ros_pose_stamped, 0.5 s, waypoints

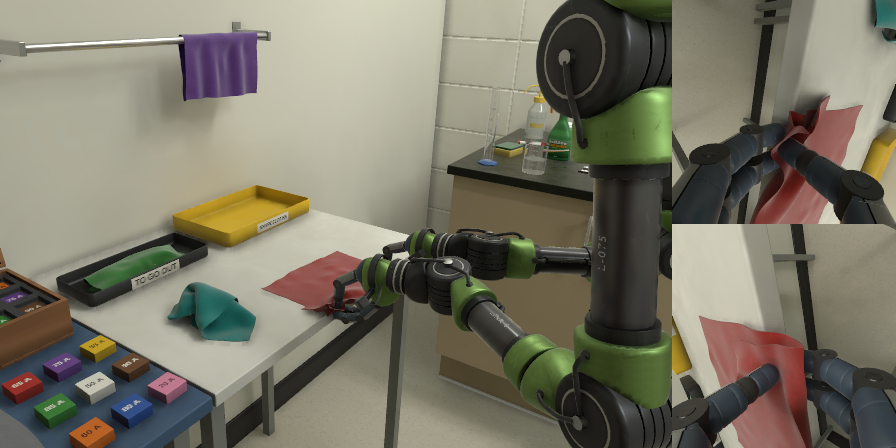R 490 -93 2, 71 0 -71, -70 9 -71, 5, tips 0 -12 142, 12 10 144, -12 10 144. L 492 87 11, 71 0 -71, 71 9 70, 0, tips 0 4 144, 12 -7 148, -12 -6 148. Base. Camera -18 867 549, 52 -77 -37, -82 -56 2
right_pose: {position: {x: 0.4896, y: -0.0926, z: 0.0022}, orientation: {x: -0.624, y: 0.681, z: -0.260, w: 0.282}}
right_gripper: {position: 0.0054}
right_thumb: {thumb_x: 0.0000, thumb_y: -0.0124, thumb_z: 0.1421}
right_index: {index_x: 0.0115, index_y: 0.0104, index_z: 0.1440}
right_middle: {middle_x: -0.0115, middle_y: 0.0098, middle_z: 0.1439}
left_pose: {position: {x: 0.4917, y: 0.0868, z: 0.0110}, orientation: {x: 0.624, y: 0.682, z: 0.258, w: 0.282}}
left_gripper: {position: 0.0000}
left_thumb: {thumb_x: 0.0000, thumb_y: 0.0037, thumb_z: 0.1445}
left_index: {index_x: 0.0115, index_y: -0.0073, index_z: 0.1483}
left_middle: {middle_x: -0.0115, middle_y: -0.0062, middle_z: 0.1477}
base: {forward: 0.0000, left: 0.0000, turn_left: 0.000}

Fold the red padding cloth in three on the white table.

right_pose: {position: {x: 0.4908, y: -0.0932, z: 0.0050}, orientation: {x: -0.625, y: 0.681, z: -0.259, w: 0.280}}
right_gripper: {position: 0.0000}
right_thumb: {thumb_x: 0.0000, thumb_y: 0.0046, thumb_z: 0.1352}
right_index: {index_x: 0.0115, index_y: -0.0041, index_z: 0.1391}
right_middle: {middle_x: -0.0115, middle_y: -0.0042, middle_z: 0.1391}
left_pose: {position: {x: 0.4936, y: 0.0866, z: 0.0106}, orientation: {x: 0.624, y: 0.682, z: 0.258, w: 0.282}}
left_thumb: {thumb_x: 0.0000, thumb_y: -0.0246, thumb_z: 0.1251}
left_index: {index_x: 0.0115, index_y: 0.0223, index_z: 0.1317}
left_middle: {middle_x: -0.0115, middle_y: 0.0214, middle_z: 0.1321}
base: {forward: -0.0001, left: 0.0003, turn_left: 0.000}
